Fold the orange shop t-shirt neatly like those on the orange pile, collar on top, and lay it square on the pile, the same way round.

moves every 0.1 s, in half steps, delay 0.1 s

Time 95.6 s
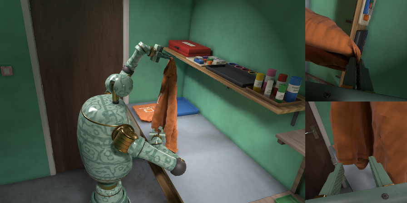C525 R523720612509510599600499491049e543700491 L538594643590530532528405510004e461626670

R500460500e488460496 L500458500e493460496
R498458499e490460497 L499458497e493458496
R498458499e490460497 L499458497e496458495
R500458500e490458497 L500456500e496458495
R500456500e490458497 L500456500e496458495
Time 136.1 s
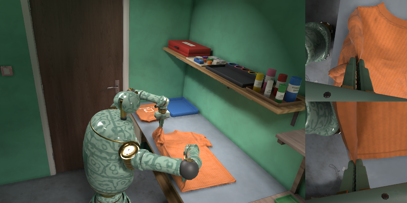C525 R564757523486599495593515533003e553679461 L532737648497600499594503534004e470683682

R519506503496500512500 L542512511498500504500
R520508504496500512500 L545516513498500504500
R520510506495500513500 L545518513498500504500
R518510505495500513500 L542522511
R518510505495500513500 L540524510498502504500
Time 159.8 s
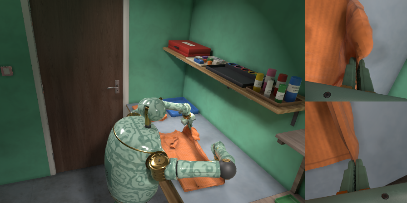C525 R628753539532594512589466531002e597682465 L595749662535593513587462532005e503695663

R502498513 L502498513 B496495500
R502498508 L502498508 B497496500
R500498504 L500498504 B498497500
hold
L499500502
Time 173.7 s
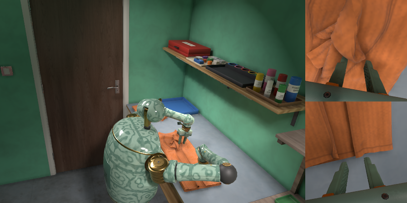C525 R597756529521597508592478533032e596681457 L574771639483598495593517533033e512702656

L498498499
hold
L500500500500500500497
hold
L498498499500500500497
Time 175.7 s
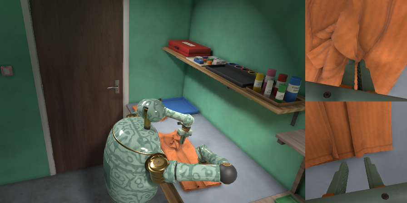C525 R597756529521597508592478533032e596681457 L573770639484598495593517533007e512702656

hold
hold
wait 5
L496484500500500496500
L491468500502500492500
L488462501503500490500
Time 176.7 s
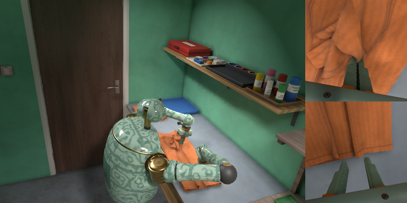C525 R597756529521598508592478533032e596681457 L573768639486599495593515533002e510701658

L487464500504500488500
L484470501505500487500
L483476502505498487500
L477480501506500485500
L472484501506500485500
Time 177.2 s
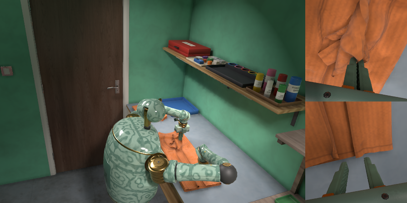C525 R597756529521597508592478533032e596681457 L569760639498600499594503534002e499698661

L467488503504500484500
L464490504505500482500
L464492504507500483500
L464496504507500483500
L467500503506500485500
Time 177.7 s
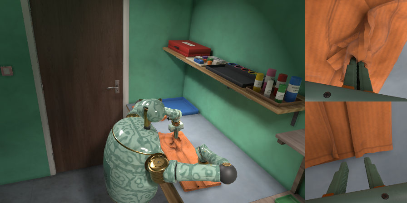C525 R597756529521597508592478533032e596681457 L560757640514599505593485533002e483698664

L467502503506500485500
L470506502506500485500
L470510502505500487500
L474514502505500487500
L476514503505500487500
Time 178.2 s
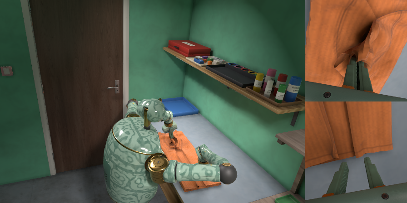C525 R597756529521597508592478533032e596681457 L552759641528596509590471532002e469697664

L478514502506500489500
L481514501505500491500
L488508501
hold
L498500499
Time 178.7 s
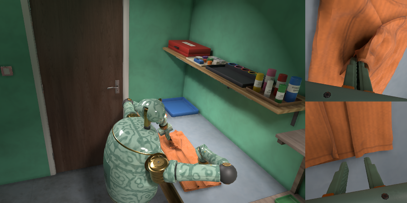C525 R597756529521597508592478533032e596681457 L548762641535593512587463531002e463697663

hold
hold
L494504499
L489510499
L486516497499498502500
L484518496
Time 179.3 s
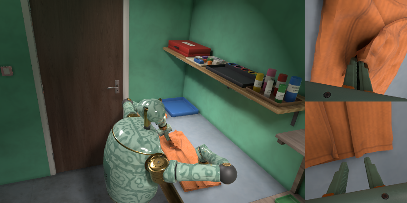C525 R597756529521597508592478533032e596681457 L546765641534593512588464532002e462697662

L483518498499500502500
L481518497
L484516496499500502500
L487512495501500503511
L484506496
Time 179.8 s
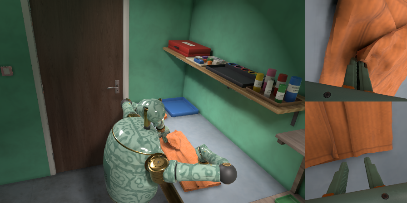C525 R597756529521597508592478533032e596681457 L541769640533594512588465532008e460697662

L480500494500500500517
L487496495
L495498497500500500504
hold
L500498500
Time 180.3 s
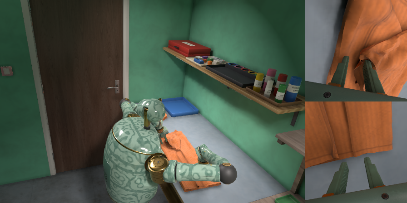C525 R597756529521597508592478533032e596681457 L539769639533594512588465532029e458696661

L498490499498500504500
L496482498496500507500
L495476497496500512500
L493470496494500515503
L493464496493500517500
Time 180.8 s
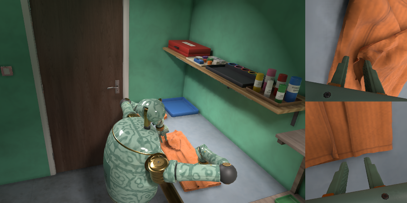C525 R597756529521597508592478533032e596681457 L538764639525596509591474533031e459696662

L493460496492500519500
L493456496491500520500
L491458495491500520500
L495472497495500513500
hold
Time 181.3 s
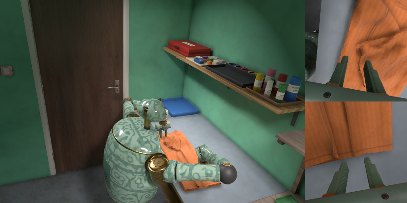C525 R597756529521597508592478533032e596681457 L536754638509600503594491534032e464695663

hold
L498500499
R501498498 L500500496
R506494501499506502500 L505494482500494500500
R512492502500512504500 L509486466500488500500
R515492501500514504500 L511484458499486502500
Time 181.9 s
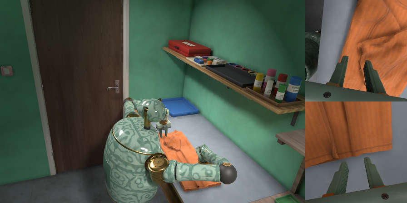C525 R598755530520598507593479530032e596681457 L537753635508600503592491537032e467695663

R517492502500516504500 L512484452499484502500e545494506
R518490505500518504500 L513484450499484502500
R519490503500518504500 L514484448497482501500
R519492503500518504500 L516486445497480501500
R519492503500520504500 L517484443497480501500
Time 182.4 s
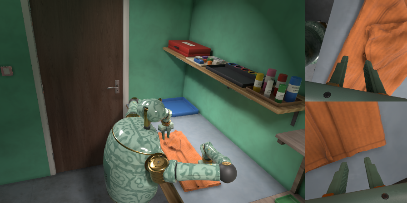C525 R603753531516599504597483515032e596681459 L540749622506600503585493551032e480694664

R519492503502520505500 L517484441497480501500
R519492503501520507503 L517486439496478503503
R519494503499522506500 L519488435498476504500
R518494505499524506500 L519488435499476502500
R518494505502524505500 L518490432497476501500
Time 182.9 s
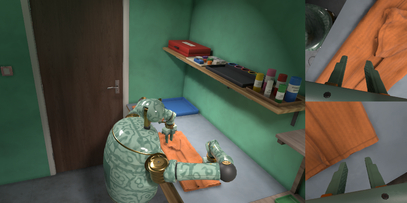C525 R608752532511599501599489496035e596681461 L545746606503600503573495568035e501691661

R516494504502524505500 L517490430495476502500
R514496503501524507500 L519492431496476503500
R514498503501524507500 L519494431497474501500
R513498505501526507500 L519494431497474501500
R511496506499526506500 L517496430496474503500
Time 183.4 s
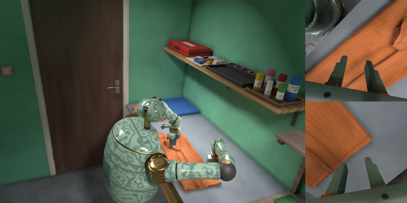C525 R613751533504600500596496473035e597683463 L550744587501600502555498583035e521685651

R507498504499526506500 L519498431497474501500
R505500503502526505500 L519500431500474500500
R504500505503526504500 L519500431500474500500
R506500506504526502500 L518504432500474500500
R504504505502526501500 L517508434501474498500
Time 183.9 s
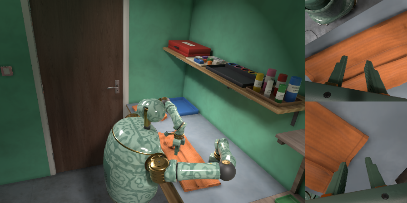C525 R615751534499600500586501450035e597685465 L555744569500600502533498594035e538679636

R504506505502526501500 L517508434501474498500e545494436
R504506505504526502500 L518512437503474499500e542498434
R504508505504524502500 L517514439503474499500e537498434
R503510504502524501500e501504503 L516516440501476498500
R503510504502524501500 L515518442501478498500
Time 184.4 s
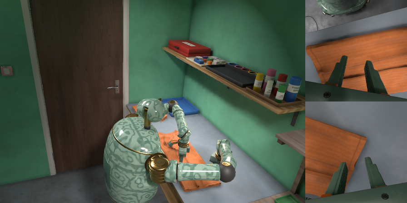C525 R616753535497600503572504430035e598687465 L560747552499600505508495600035e549678618

R502508505502524501500 L513518446500478500500
R503512504502522501500 L513520446500478500500
R503512504502522501500 L512520447503478499500
R501512503504520502500 L512520452503480499500
R499510502504520502500 L511520454501482498500
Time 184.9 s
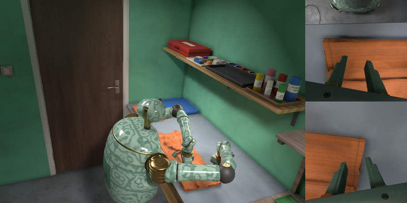C525 R617756537497600505555506417035e598690466 L564753537498600507488493599035e554679601

R501510503502518501500 L510522456501482498500
R501512503502518501500 L510520460501482498500
R499512502502516501500 L509520462500482500500e506520463
R499510502500516500500 L510520464500484500500
R499508502500514500500 L507518470501488498500
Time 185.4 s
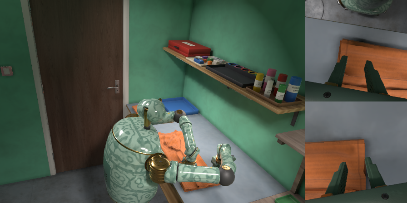C525 R617759537497600507540508409035e598693465 L567759526497600508471491595035e556683589

R499506502 L503510481501492498500
hold
hold
hold
hold
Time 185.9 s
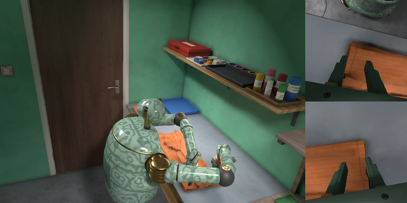C525 R617761538497600507536508407035e598694465 L568761522497600509466491594035e556684586

R498504499500500500503 L500506500500502500503
R499512497 L501514498
R502518496 L501520498
R502520496503502499500 L501522498
R502522496 L503522499
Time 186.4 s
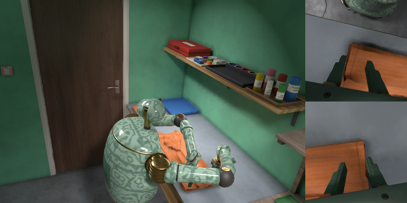C525 R618764537497600508535508407038e598696465 L568764522497600509467491594038e557687585

R502522496 L501524498
R502522496 L501524498
R500522496 L503522499500500500503
R500518496 L501520498
R502514496 L501516498
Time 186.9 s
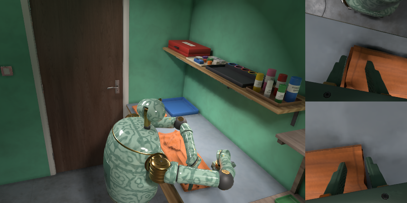C525 R618770536497600508535509407038e598699464 L569771522497600509467491594041e557691584

hold
R498502499
hold
hold
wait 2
R500502500 L497504501
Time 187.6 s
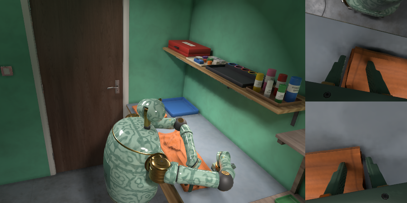C525 R618771536497600508535509407038e597700464 L569772522497600509467491594041e557692584

R500508500 L497510501
R497510501 L500510500
L500506500
R500498500 L500504500
R500498500
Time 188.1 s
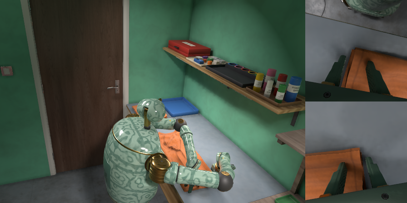C525 R618773536497600508535509407038e597701465 L569775522497600509467491594041e557693584

R500500500 L500502500
R500502500 L498504499
R500504500 L498504499
L499502502
R497502501 L499502502
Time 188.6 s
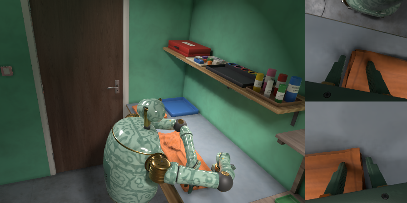C525 R619774536497600508535509407038e597701465 L569776522497600509467491594041e557694584

R497502501 L498504499
hold
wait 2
R500500500500500500497 L499502502500500500497
R499502502
R498502504 L498502504500500500497
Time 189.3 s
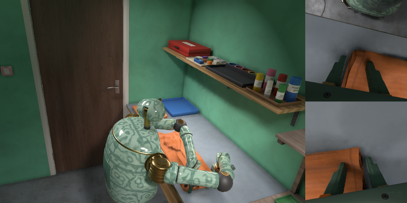C525 R618774536497600509535509407035e597702465 L569776522497600509467491594038e557694584

L498502504500500500497
R498502504500500500497 L498502504500500500497
R498502504 L498502504500500500497
R498500504500500500497 L498502504500500500497
R497502505 L498502504500500500497
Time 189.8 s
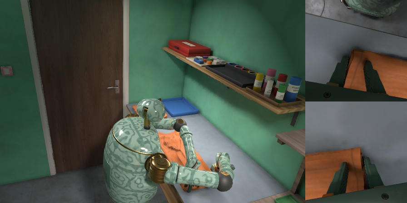C525 R618774537497600509535509407029e597702466 L569776523497600509467491594030e557694584

R498502504500500500497 L498502504498500499497
R498502504 L498502504498500499497
R498502504500500500497 L498504504500500500497
R498502504 L498502504500500500497
R498504504500500500497 L497502505500500500497
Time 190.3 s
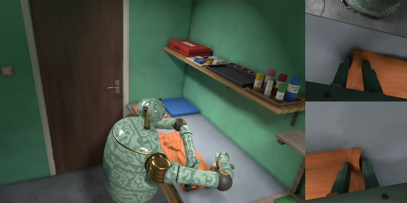C525 R618774538497600509535509407023e597702466 L568776524497600508467491594023e557694586

R498502504 L497504505500500500497
R498502504500500500497 L497502505500500500497
R496502507 L496502507500500500497
R495502509500500500497 L497502510500500500497
L498502508500500500497
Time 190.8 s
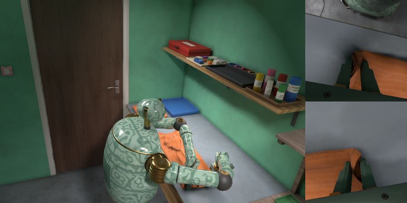C525 R617774539497600509535510407014e598702467 L568776525497600508467491594016e557693587

R498502504500500500497 L497502505500500500497
L499502502500500500497
R499502502500500500497 L499504502500500500497
L499504502500500500497
R500504500500500500497
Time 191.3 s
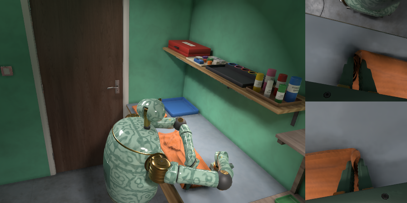C525 R617774540497600509535510407009e598702468 L568776526497600508467492594009e557693588

L500502500500500500497
hold
hold
hold
L499504502500500500497
hold
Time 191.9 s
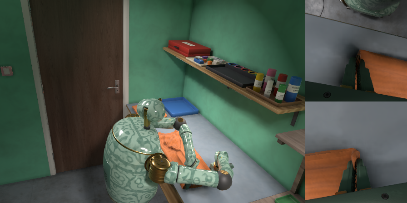C525 R617774540497600509535510407005e598702468 L568776525497600508467491594004e557693588

hold
hold
R497488505498500499500 L499488506
R496472512 L496470512500500500506
R496458516 L494458515
R493452517 L492454516
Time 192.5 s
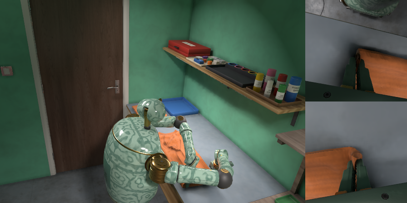C525 R617769542497600508535509407005e598699469 L567770528497600508467492594004e557689590

R492450519 L492452519
R492450523497500501500 L492448523
R492448528 L490446527
R490444531 L489444528
R489442533 L489444533
